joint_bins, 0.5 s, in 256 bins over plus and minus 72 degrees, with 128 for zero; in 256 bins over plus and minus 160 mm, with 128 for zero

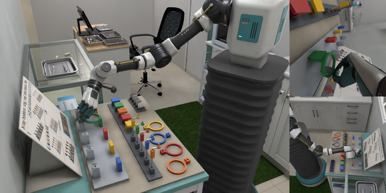R joints 30 36 59 69 -52 -103, 607 -489 83, 58 -33 -75, 51 86 1, 6, tips 15 31 124, 16 59 125, 6 45 63, -10 43 56, -22 42 51. Torso joints 448. Base. Camera 1153 293 686, -69 -54 -48, -61 79 -1

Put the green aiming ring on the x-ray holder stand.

128 128 129 128 128 128 44 127 114 131 126 143 131 128 128 130 129 126 130 128 128 130 128 128 128 128
